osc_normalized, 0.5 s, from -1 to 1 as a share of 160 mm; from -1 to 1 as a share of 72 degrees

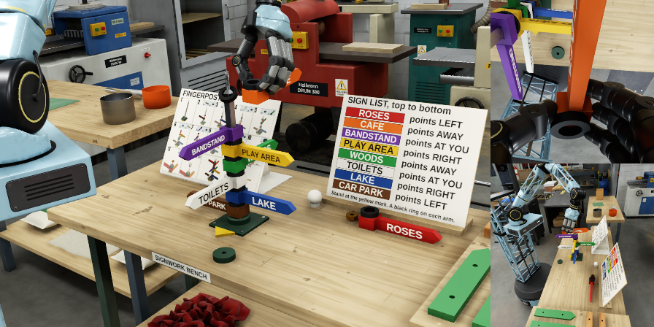R 617 3 411, -32 -16 -93, 38 -93 3, 38, tips 0 -29 174, 30 18 177, 0 32 178, -30 26 177. Base. Camera -79 -1100 711, 47 81 -36, 85 -53 -7

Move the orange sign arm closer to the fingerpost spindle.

[0.029, -0.480, -0.685, -0.022, 0.015, -0.003, 0.70, 0.000, 0.000, 0.000, 0.000, 0.000, 0.000, 0.000, -0.007, 0.000, 0.000, 0.008, 0.007, 0.000, 0.000, 0.000]
